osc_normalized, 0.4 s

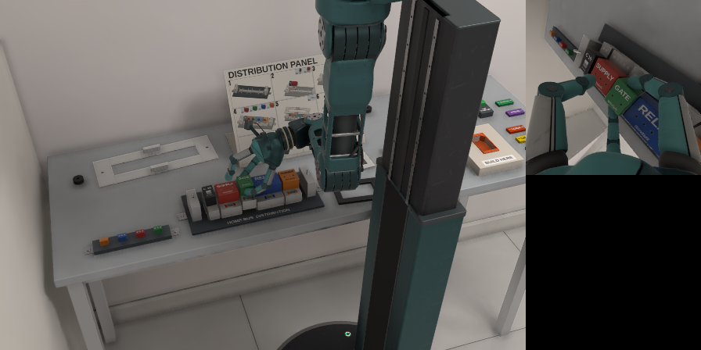R 234 -275 81, 66 -2 -75, -75 0 -66, 53, tips 0 -38 152, 29 17 151, -28 16 151. Base. Camera 528 967 1159, -21 -74 -64, -96 29 -2

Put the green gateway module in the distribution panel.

[-0.022, 0.004, 0.085, 0.000, 0.000, 0.000, 0.52, 0.000, 0.077, 0.000, 0.135, 0.084, 0.069, -0.143, 0.087, 0.075, 0.000, 0.000, 0.000]
